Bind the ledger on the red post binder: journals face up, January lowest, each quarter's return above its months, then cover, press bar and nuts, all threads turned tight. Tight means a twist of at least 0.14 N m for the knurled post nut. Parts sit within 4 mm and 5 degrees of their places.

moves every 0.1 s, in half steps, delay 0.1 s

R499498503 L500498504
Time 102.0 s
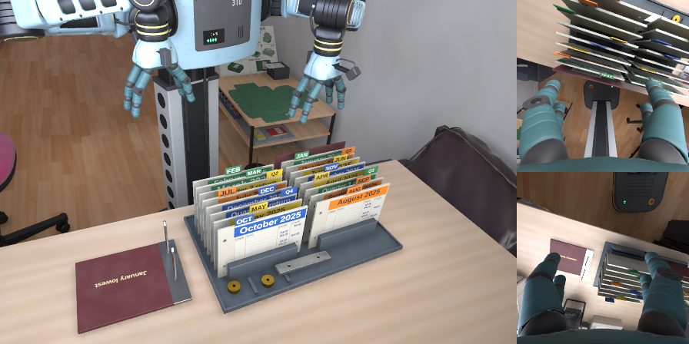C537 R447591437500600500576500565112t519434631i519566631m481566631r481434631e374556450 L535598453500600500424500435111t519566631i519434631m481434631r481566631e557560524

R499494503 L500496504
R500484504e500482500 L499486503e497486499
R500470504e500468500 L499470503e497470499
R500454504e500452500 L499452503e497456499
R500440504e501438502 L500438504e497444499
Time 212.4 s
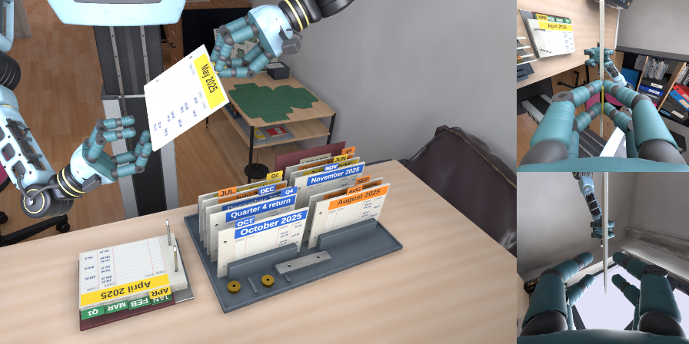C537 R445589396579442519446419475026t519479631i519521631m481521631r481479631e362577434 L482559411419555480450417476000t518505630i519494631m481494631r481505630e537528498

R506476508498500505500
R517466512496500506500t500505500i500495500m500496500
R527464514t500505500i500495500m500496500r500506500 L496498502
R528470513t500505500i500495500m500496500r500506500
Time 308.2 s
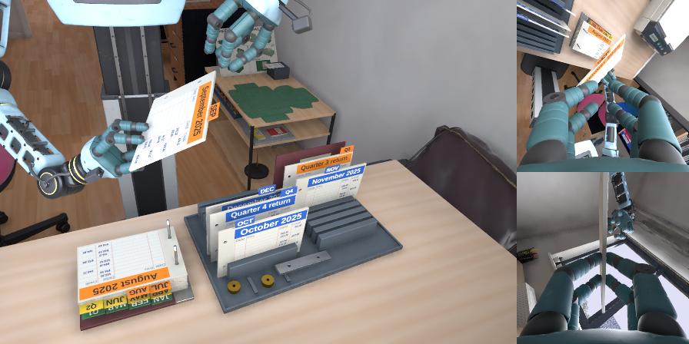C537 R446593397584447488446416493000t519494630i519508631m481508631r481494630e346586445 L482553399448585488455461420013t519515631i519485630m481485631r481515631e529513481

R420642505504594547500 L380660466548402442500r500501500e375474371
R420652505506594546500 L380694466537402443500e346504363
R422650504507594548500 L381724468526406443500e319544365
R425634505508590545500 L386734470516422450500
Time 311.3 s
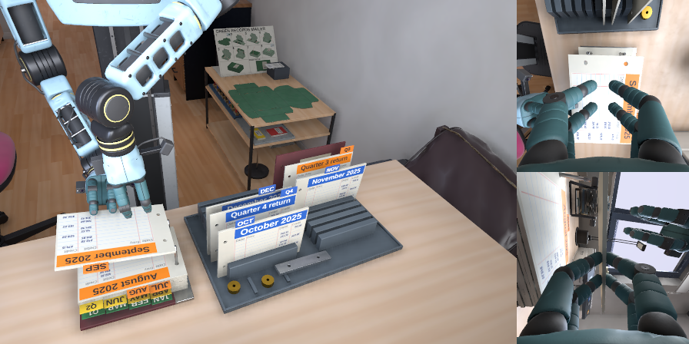C537 R422639397538491408510401513000t519494630i519508631m481508631r481494630e358597491 L443623388508600504539500408015t519515631i519484631m481484631r481516631e475534444

R522510509
R512514507501500502500
R504520505
R502524504
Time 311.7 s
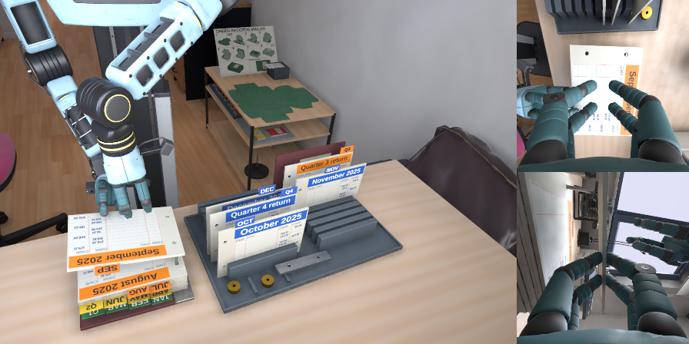C537 R426641398537493407512402512000t519494630i519508631m481508631r481494630e362597491 L443623388508600504539500408015t519515631i519484631m481484631r481516631e475534444

R501522502
R501514502
hold
R499502503
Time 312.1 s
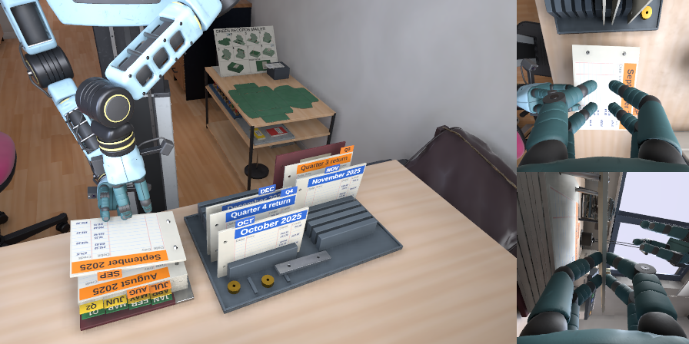C537 R426645398537493407512402512000t519494630i519508631m481508631r481494630e364597488 L443623388508600504539500408015t519515631i519484631m481484631r481516631e475534444

Rt500524486i500463470r500534473
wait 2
R500502500502500499500 L502472504
R501508502503500501500 L505448506
R501516502505500502500 L525444519498500501500
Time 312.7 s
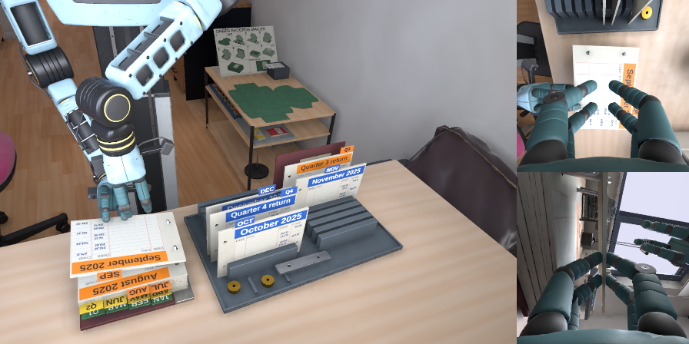C537 R426645398537494407512401512000t519494631i519508631m481508631r481494630e364597488 L443623388508600504539500408015t519515631i519484631m481484631r481516631e476533443

R502524504508502503500 L551456533
R501528502510502502500 L589474557
R503526501511502504500 L623488577499498503500e631458544
R501522502 L646496594500498504500e657470570
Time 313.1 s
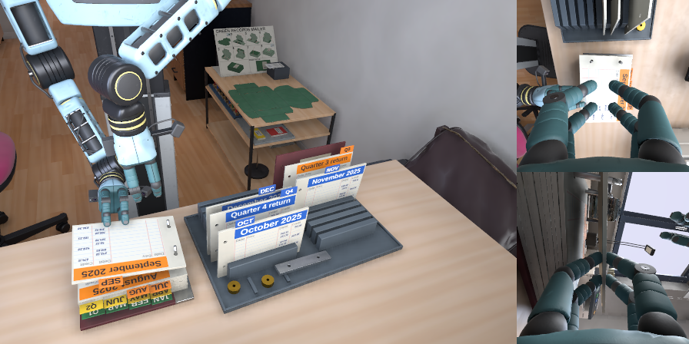C537 R426649398537498407514401508000t519494631i519508631m481508631r481494630e365597487 L450615392508600503538499408015t519515631i519484631m481484631r481516631e486524445

R501514502505500502500 L658498604e665492592
L662498609500498504500e663508615
L664498608e649518633
L666500607501498502500e632528648
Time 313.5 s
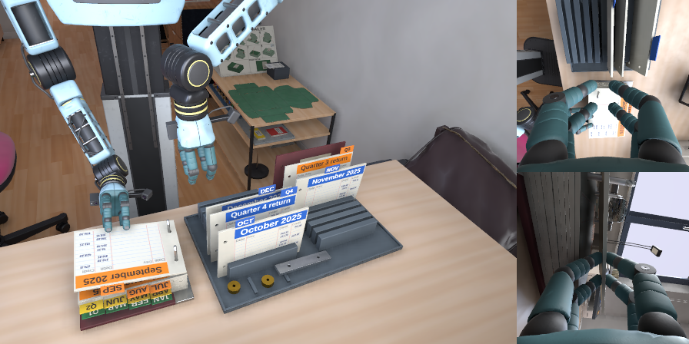C537 R426652398536502407515401504000t519494631i519508631m481508631r481493630e366597486 L475615407505600502539499408015t519515631i519484631m481484631r481516631e512521459

L666500607501498502500e611534660
L667500609501498502500e589532670
Re501502502 L669500608501498502500e566526668
L666500607501498502500e547526664
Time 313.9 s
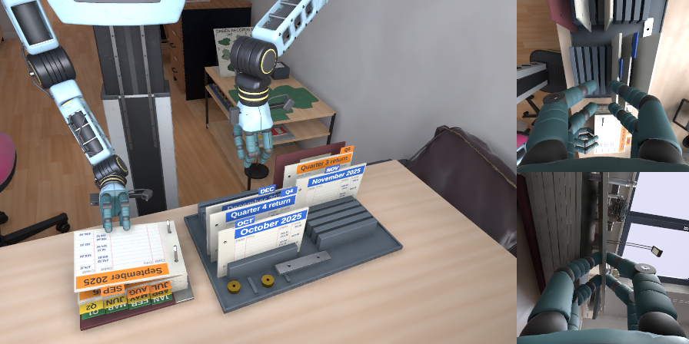C537 R426652398536502407515401504000t519494631i519508631m481508631r481493630e366597486 L502614424503600501540499408015t519515631i519484631m481484631r481516631e532525484

L666500607501498502500e523526657
L667502609501498502500
L667502609500498500500
Rt500523487r500534474 L664508608500498500500
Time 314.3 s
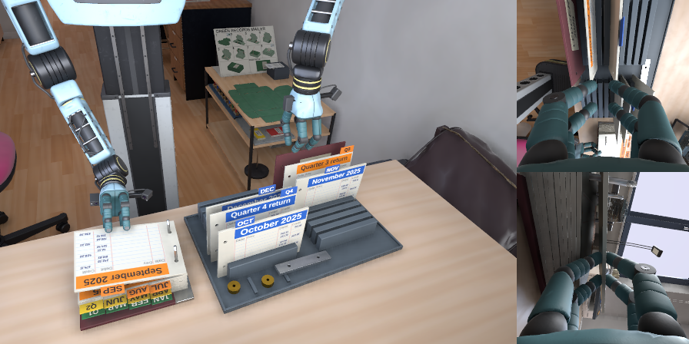C537 R426652398536502407515401504000t519494631i519508631m481508631r481493630e366597486 L529614440501600500541500409015t519515631i519484631m481484631r481516631e538530510

L656514605500498500500
L633528590500498500500
L604538570
Ri500462469 L565542544
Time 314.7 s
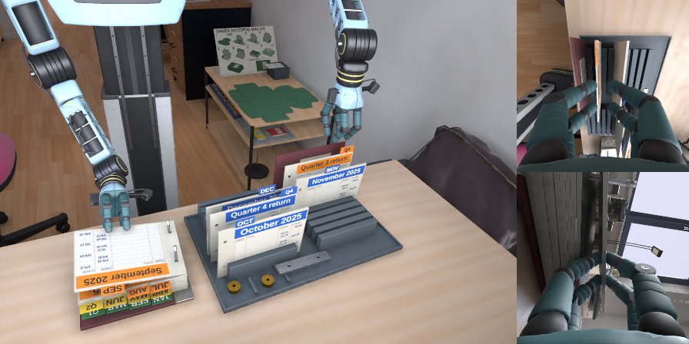C537 R426652398536502407515401504000t519494631i519508631m481508631r481493630e366597486 L554616456499600499542500409015t519515631i519484631m481484631r481516631e537532525

L534536526
L515524513
hold
L500504504500500500500
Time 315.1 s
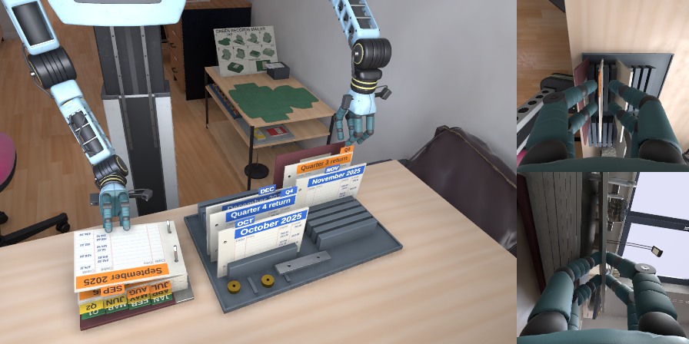C537 R426652398536502407515401503000t519494631i519508631m481508631r481493630e366597486 L562623462500600500543500409015t519515631i519484631m481484631r481516631e537533525

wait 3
L498498501
hold
L497498499
L496498500
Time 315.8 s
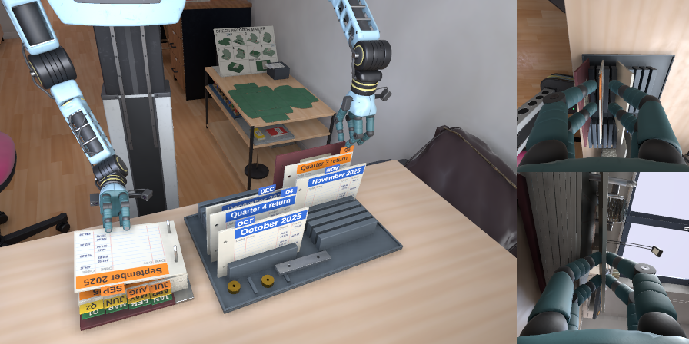C537 R426652398536502407515401503000t519494631i519508631m481508631r481493630e366597486 L563623462500600500543500409015t519515631i519484631m481484631r481516631e537533525

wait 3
L498498501
hold
hold
Rt500512494i500478487m500479488r500519489 L496504506t500496500i500504500m500504500r500496500
Rt500501500i500501500m500499500r500499500 L495510509
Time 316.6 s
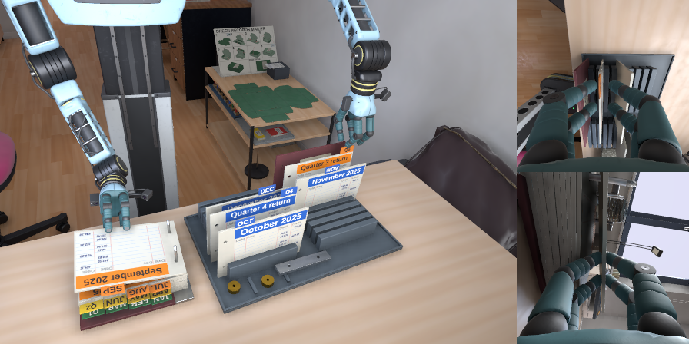C537 R426652398536502407515401503000t519494631i519508631m481508631r481493630e366597486 L562623462500600500543500409015t519515631i519484631m481484631r481516631e537533525

R497498504t500498500i500502500m500502500r500498500 L496528511t500499500i500502500m500502500r500498500
R493498503t500496500i500504500m500504500r500496500 L495542509t500495498i500508497m500509497r500492497
R475498508t500492500i500507500m500507500r500493500 L496544506t499500500i500501500m500501500r500500501
R454498511t500491500i500507500m500507500r500492500 L497534504t500495498i500507497m500508497r500493497
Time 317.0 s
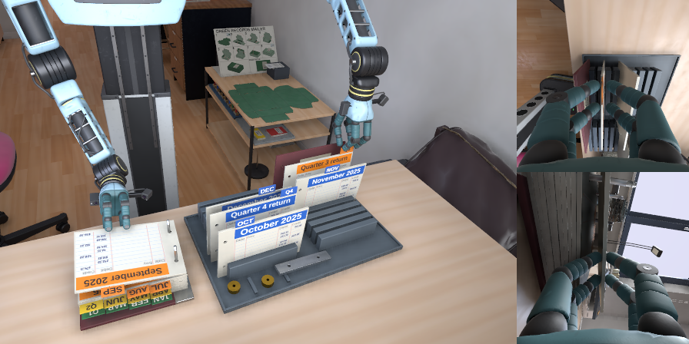C537 R426652398536502407515401504005t519490631i519512631m481511631r481489631e366597486 L562628463499600500543500410005t519511630i519490630m481490630r481511630e537533524

R436500515t500494500i500504500m500505500r500493500 L496520502t500492497i500512495m500512495r500489495
R432498515t500498500i500501500m500502500 Lt500501501i500498501m500498501r500501501
R443498511 Lm500495502r500504502
R464498508i500499500r500502500 Lt500504503i500494503m500493503r500505503
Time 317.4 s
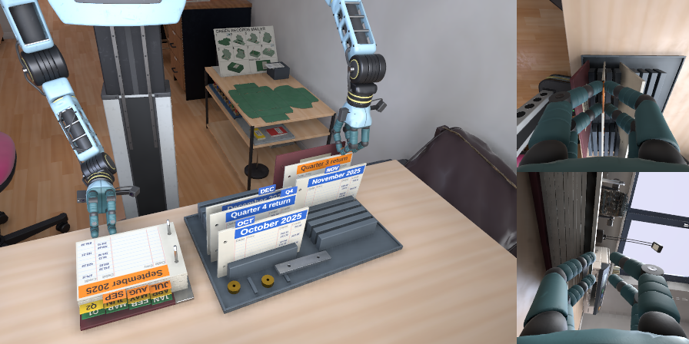C537 R416652400537502407515401503017t519483631i519517631m481516631r481481631e359597490 L562632463500600500543500410001t518509630i519492629m481492630r481509630e537533522

R482500504r500503500 Lt500502501m500496502
Li500499501m500499501r500501501
hold
Lm500501499r500499499
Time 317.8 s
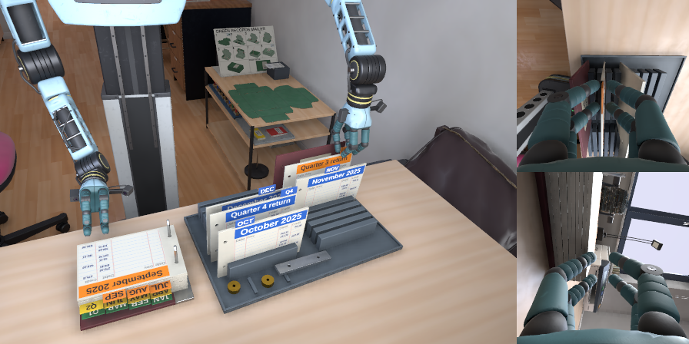C537 R413652401536502407515401504016t519484631i519516631m481516631r481483631e356597492 L562632463500600500543500409007t518512631i519488632m481488632r481512632e538533521

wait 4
R496500502
hold
hold
R497480499t500495500i500505500m500505500r500495500 Lt500494499i500506499m500504500r500496500
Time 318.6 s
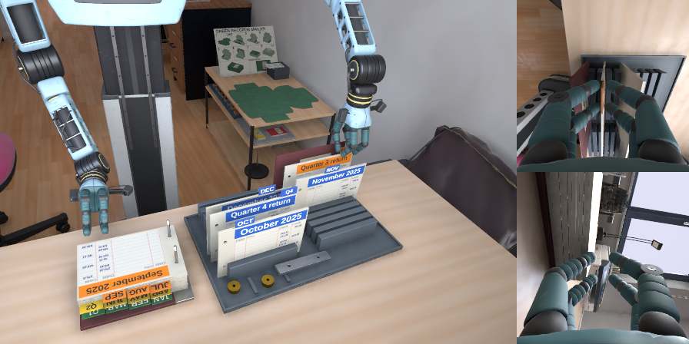C537 R413652401536502407515401504016t519484631i519516631m481516631r481484631e356597492 L562632463500600500543500409007t518512631i519488631m481489631r481511631e538533521

R497460499
R500440500501496497500r500496500 Lt500495500i500506500m500504500r500496500
R503434501500492496500 Lt500501500i500500501m500504500r500496500
R504442500499488494500 Lt500496498i500507497m500506497r500494497
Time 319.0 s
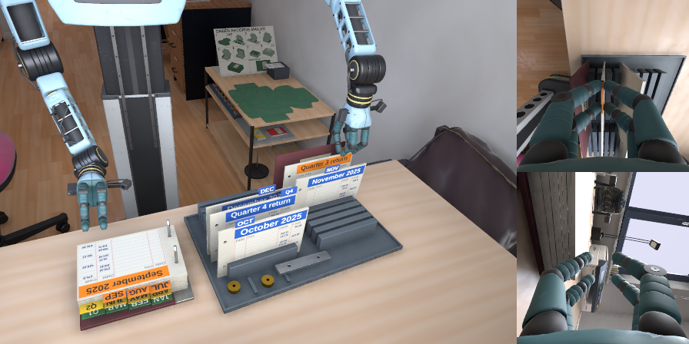C537 R413646401537502407514401503025t519479631i519520631m481521631r481479631e354596495 L562632463500600500543500409000t518508631i519492632m481492631r481508631e538533521

R508456498498484490500 Lt500486493i500522488m500520489r500480489
R514464496497478488500 L498494501t500477486i500533476m500532478r500468478
R518464496498474486500 L498484501t500475484i500536472m500534474r500466474
R520458495497468484500 L496458502m500534474
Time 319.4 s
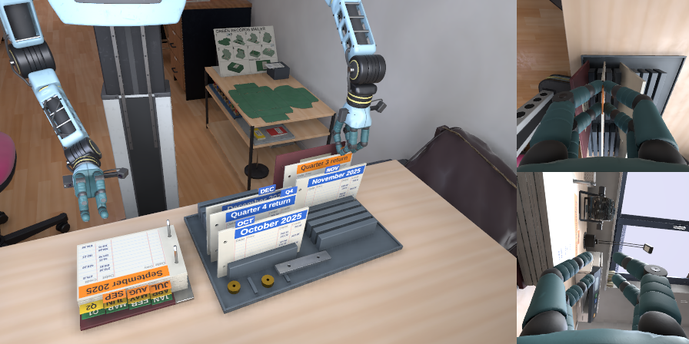C537 R416638400546500411509401505026t519479631i519521631m481521631r481479631e348596497 L562632463500600500543500409000t518506630i519494631m481494630r481506630e538533521

R522452496497462479500 L496426502t500477485
R527448496498456477500 L496380502
R531442494497452475500 L498344501
R534436493496446473500 L499318503
